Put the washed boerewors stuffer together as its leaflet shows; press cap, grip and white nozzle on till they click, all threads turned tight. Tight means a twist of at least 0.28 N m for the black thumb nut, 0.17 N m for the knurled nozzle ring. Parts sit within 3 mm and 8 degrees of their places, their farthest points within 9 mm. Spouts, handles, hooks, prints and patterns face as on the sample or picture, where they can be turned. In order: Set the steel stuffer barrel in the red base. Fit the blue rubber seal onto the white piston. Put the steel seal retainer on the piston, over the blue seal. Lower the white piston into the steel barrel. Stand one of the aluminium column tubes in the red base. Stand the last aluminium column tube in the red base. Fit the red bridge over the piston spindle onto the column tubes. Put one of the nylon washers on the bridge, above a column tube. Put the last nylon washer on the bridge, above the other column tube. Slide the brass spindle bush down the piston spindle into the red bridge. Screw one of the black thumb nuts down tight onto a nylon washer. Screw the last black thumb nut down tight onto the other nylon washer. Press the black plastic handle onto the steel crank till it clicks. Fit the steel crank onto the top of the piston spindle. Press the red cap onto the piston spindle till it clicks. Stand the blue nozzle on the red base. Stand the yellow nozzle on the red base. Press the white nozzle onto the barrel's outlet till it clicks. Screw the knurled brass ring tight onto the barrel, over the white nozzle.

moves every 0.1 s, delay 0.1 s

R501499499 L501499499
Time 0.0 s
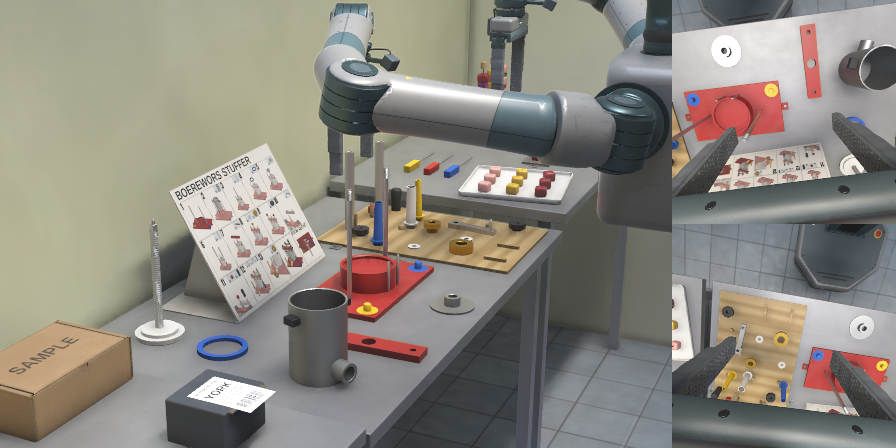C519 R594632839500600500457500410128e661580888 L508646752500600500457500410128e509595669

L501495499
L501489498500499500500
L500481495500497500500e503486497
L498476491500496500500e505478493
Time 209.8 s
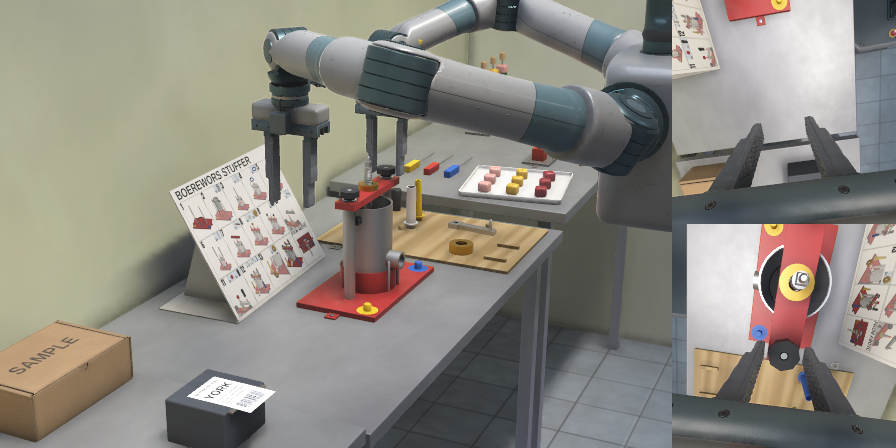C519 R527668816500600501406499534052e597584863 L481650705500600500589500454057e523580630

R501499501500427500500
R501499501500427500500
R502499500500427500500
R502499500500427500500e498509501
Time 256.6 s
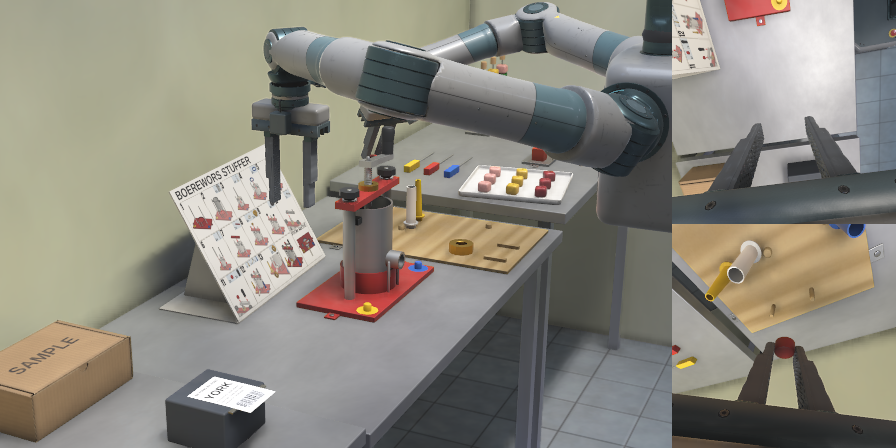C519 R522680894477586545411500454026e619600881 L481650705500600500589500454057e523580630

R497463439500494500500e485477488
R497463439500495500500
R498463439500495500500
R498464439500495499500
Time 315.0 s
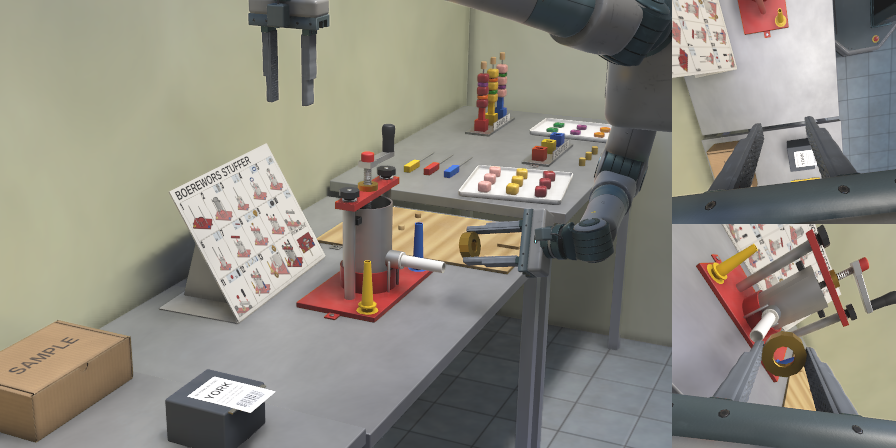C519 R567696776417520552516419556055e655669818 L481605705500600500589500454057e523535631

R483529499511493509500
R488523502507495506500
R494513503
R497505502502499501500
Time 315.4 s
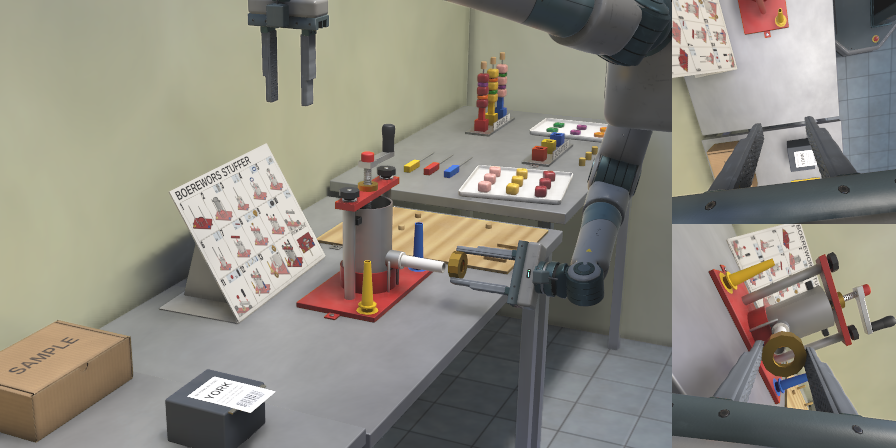C519 R561706774411502546522414546055e650670814 L481605705500600500589500454057e523535631

hold
hold
R501499500
hold
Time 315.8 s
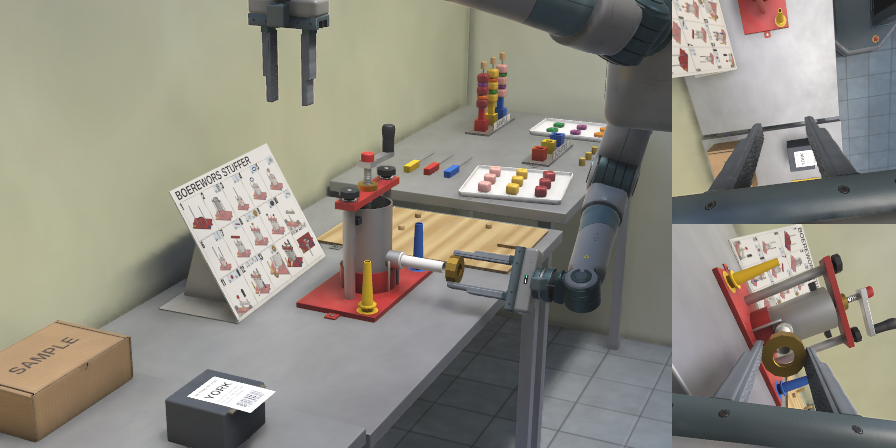C519 R559707774411500545522413544055e650670814 L481605705500600500589500454057e523535631

R500499501
R498499502
R495499504
R493499505
R491499506
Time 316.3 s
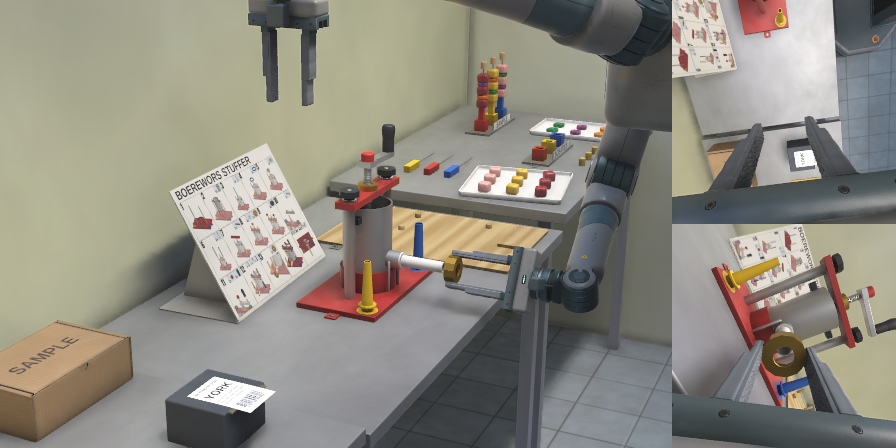C519 R558707775411500545522413544055e649670814 L481605705500600500589500454057e523535631

R490498506
R489498506
R488498506
R488499507
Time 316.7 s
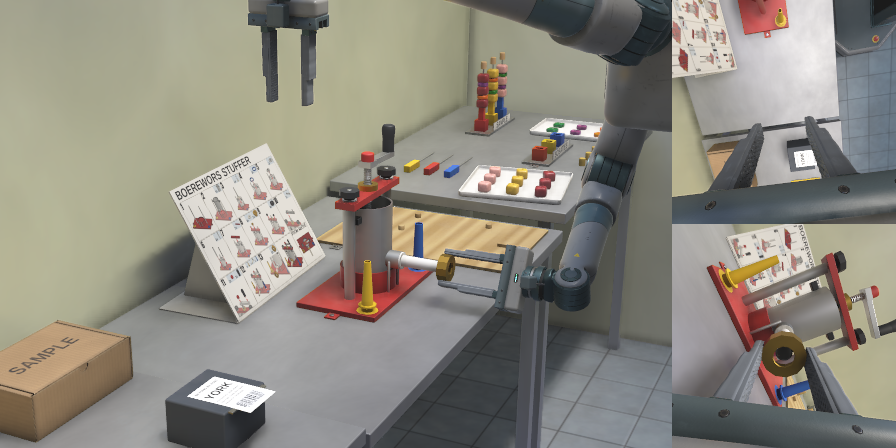C519 R555707776411501545522413544055e647669815 L481605705500600500589500454057e523535631

R488499508
R485499509
R480499512
R474499514e481494504
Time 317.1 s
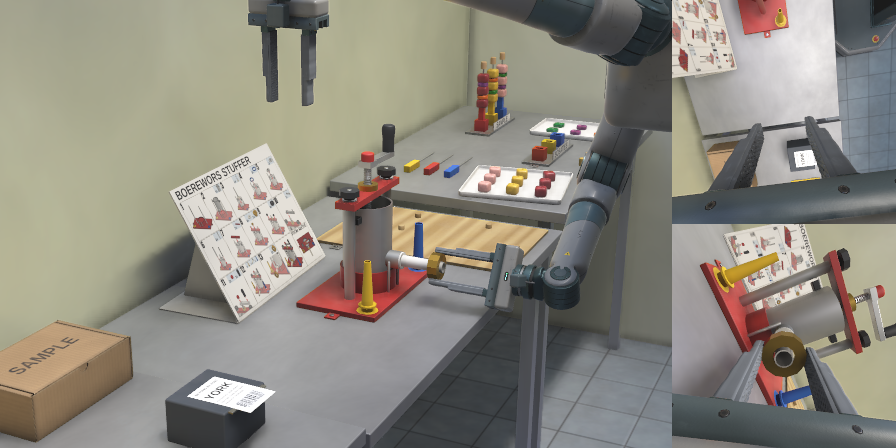C519 R550707779411500545522413544055e645668815 L481605705500600500589500454057e523535631

R470498516
R471498515
R476499513
R484498510
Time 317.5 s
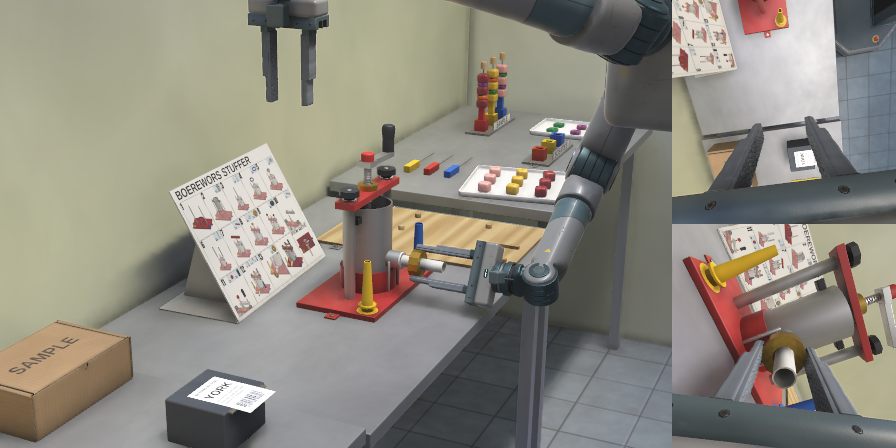C519 R540707784411500545522413544055e639666817 L481605705500600500589500454057e523535631

R492499506
hold
hold
hold
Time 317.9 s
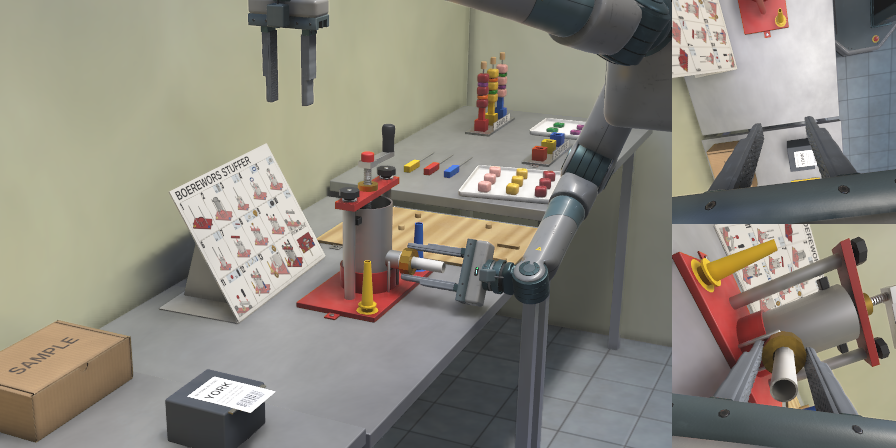C519 R537707786411501545522413544055e637666818 L481605705500600500589500454057e523535631

hold
R499498501500501501500
R498498502
R496498502
R496498503
R495499503
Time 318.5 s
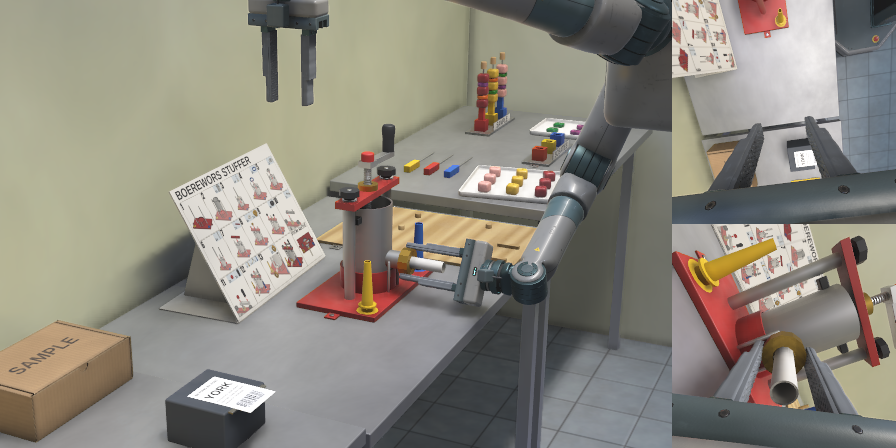C519 R536707786411500546523413544055e637666817 L481605705500600500589500454057e523535631

R495499504
R496499503
R497498502
hold
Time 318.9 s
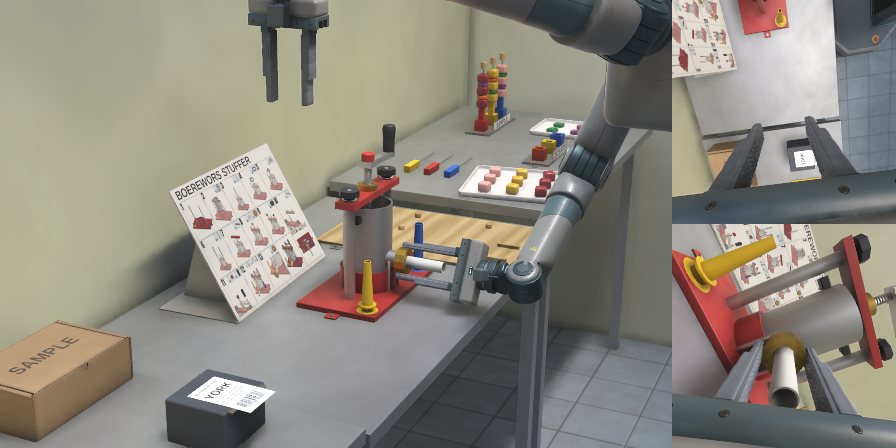C519 R534707787411500546523413544055e636665817 L481605705500600500589500454057e523535631

hold
hold
R498498502480500511500
R498498502460500521500e505502498
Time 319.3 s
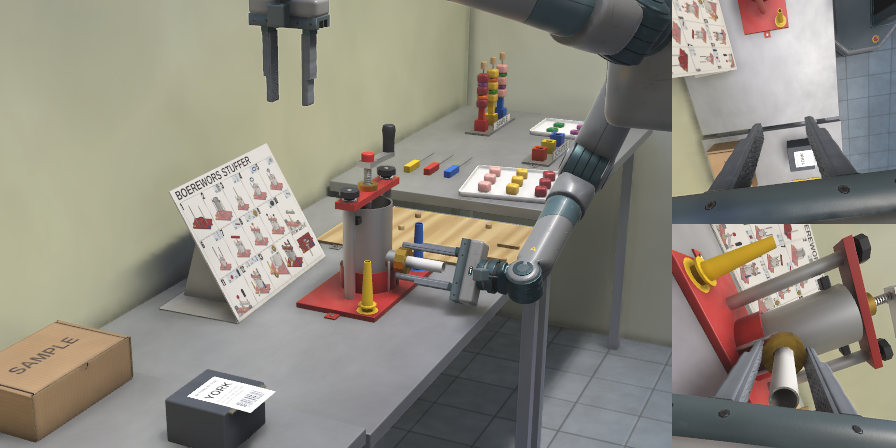C519 R534707787411500546523413544055e636665817 L481605705500600500589500454057e523535631

R498498502445500529500
R498498502439500531500
R498498502438500532500
R498498502437500533500e508504496
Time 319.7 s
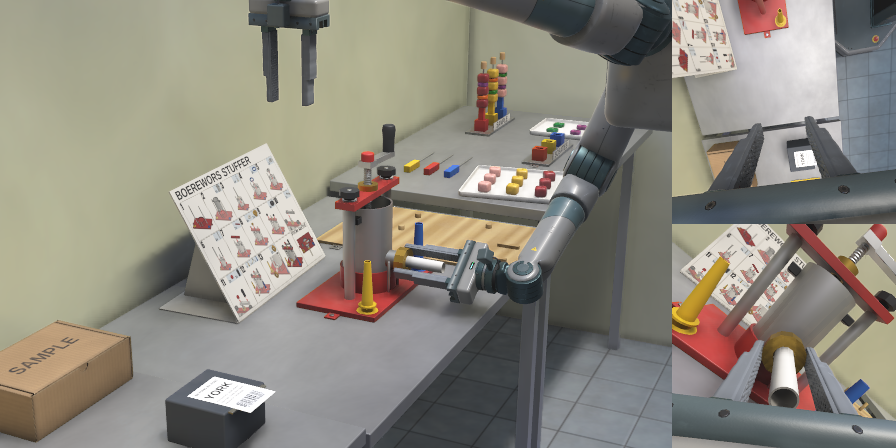C519 R534707787411500546541454579055e639667816 L481605705500600500589500454057e523535631

R498498502437500533500
R498498502439500531500
R498498502450500526500
R498499502463500519500
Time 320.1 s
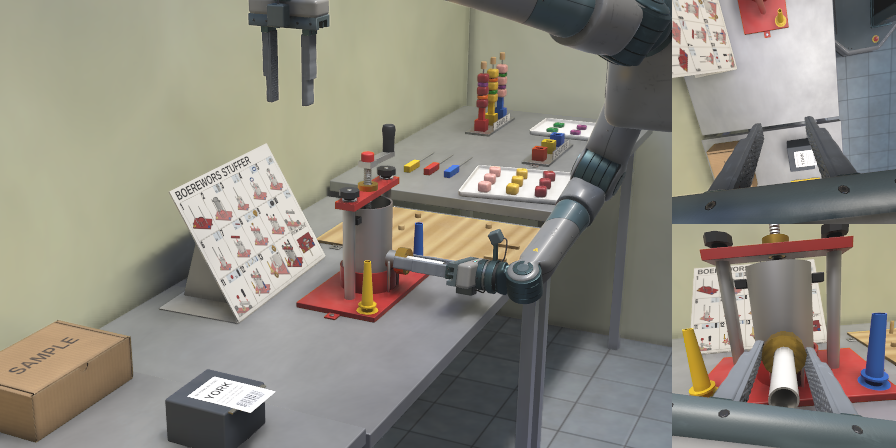C519 R534707787411500546544532584055e642668814 L481605705500600500589500454057e523535631

R498499502472500514500
R498499502477500512500e499499500
R498499502478500511500
R498499502476500512500
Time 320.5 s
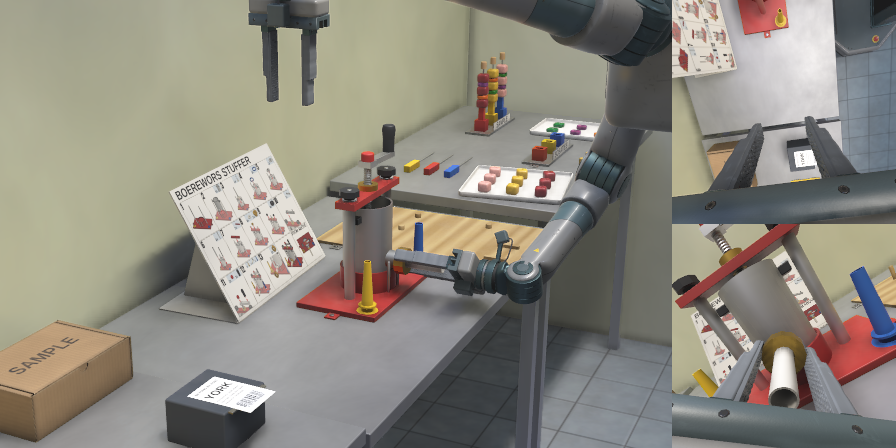C519 R534707787411500546534568565055e644669813 L481605705500600500589500454057e523535631

R498499502465500517500
R498499502453500524500
R498499502443500529500e505501497
R498499502441500530500
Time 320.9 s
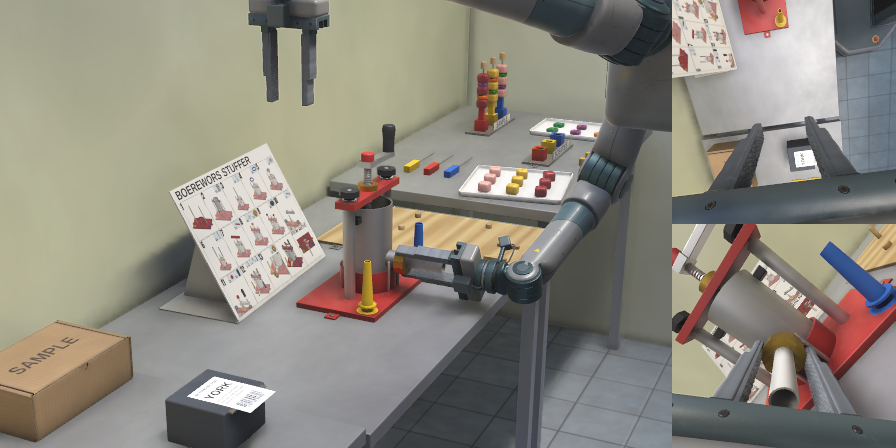C519 R534707787411500546519591536055e645669812 L481605705500600500589500454057e523535631

R498499502450500525500
R498499502463499519500
R498499502472499514500
R498499502477499511500
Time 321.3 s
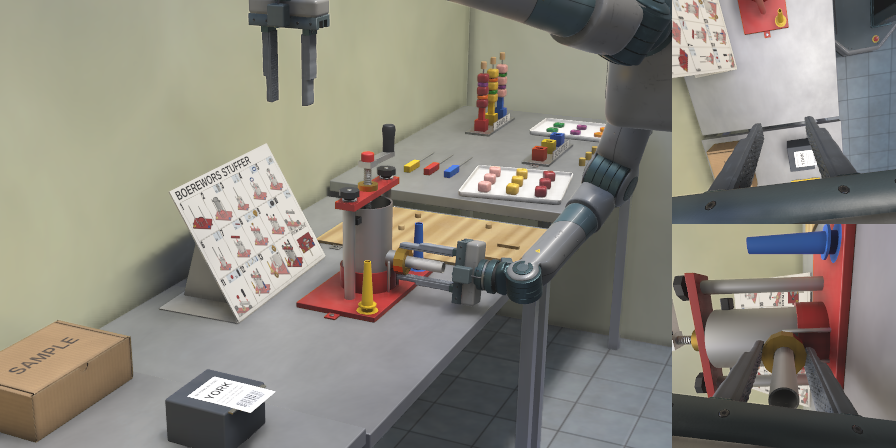C519 R534707787411500546489597480055e647670810 L481605705500600500589500454057e523535631

R498499502478499511500
R498499502480499510500
R498499502485499507500
hold
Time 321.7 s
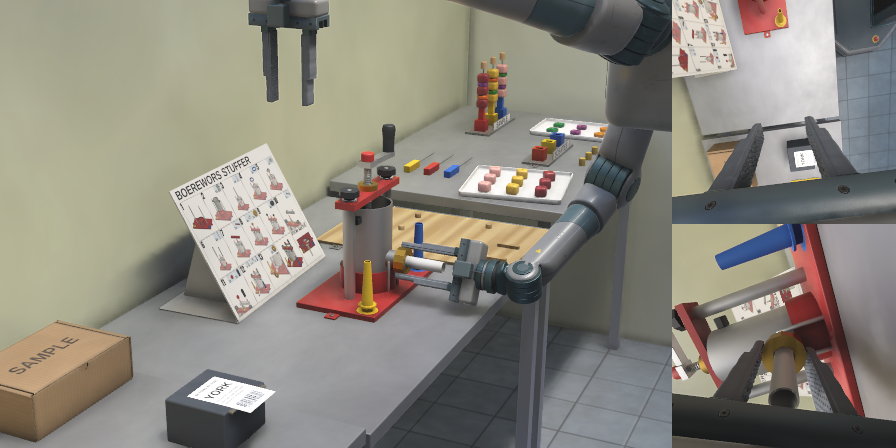C519 R534707787411500546477587457055e648671810 L481605705500600500589500454057e523535631

hold
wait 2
R501499501500500500500
hold
hold
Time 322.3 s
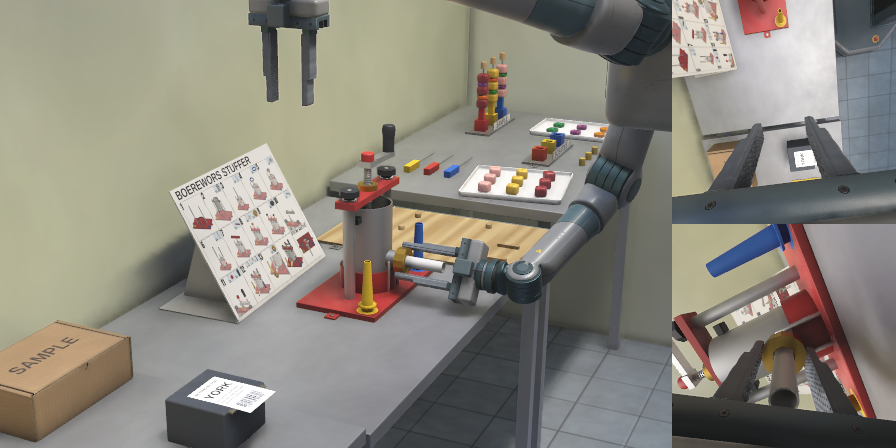C519 R534707787411500546474583451055e649671809 L481605705500600500589500454057e523535631

hold
R501499500
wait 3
R501499500500500500511
hold
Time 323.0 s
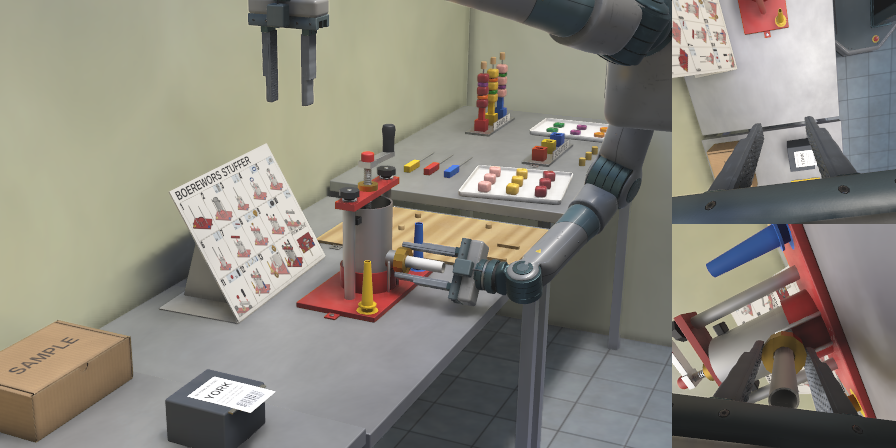C519 R534707787411500546474583451055e649671809 L481605705500600500589500454057e523535631

hold
hold
hold
R501500501512500493500
R500500502531499483500
